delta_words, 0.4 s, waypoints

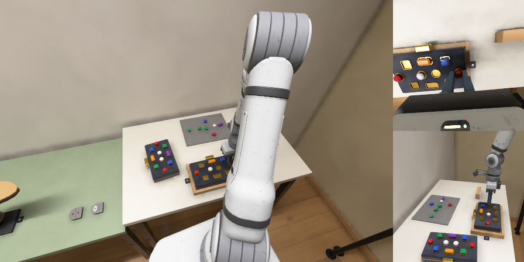R 161 699 471, 0 100 1, 97 -1 25, 19. Base. Camera 778, 0 73 68, 100 0 0

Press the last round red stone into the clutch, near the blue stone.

R right 1 down 5 near 3 tipaway 0 close 19 B500500500
